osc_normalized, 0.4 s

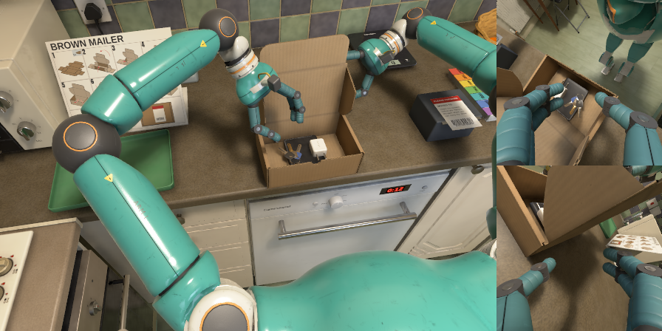R 601 -107 1068, -25 84 -48, 40 54 74, 68, tips 0 -43 145, 12 42 147, -12 42 147. L 444 61 1112, -30 -49 -82, -52 80 -28, 44, tips 0 31 145, 12 -30 147, -12 -31 147. Base. Camera -45 184 1617, 62 -5 -79, -14 -99 -5

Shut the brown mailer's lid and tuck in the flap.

[-0.056, 0.431, -0.074, 0.384, 0.004, 0.007, -0.08, 0.000, 0.000, 0.000, 0.000, 0.000, 0.000, 0.000, 0.000, 0.000, 0.029, 0.183, 0.195, -0.264, 0.266, 0.275, 0.29, 0.000, 0.000, 0.000, 0.000, 0.000, 0.000, 0.000, 0.000, 0.000, 0.000, 0.000, 0.000]
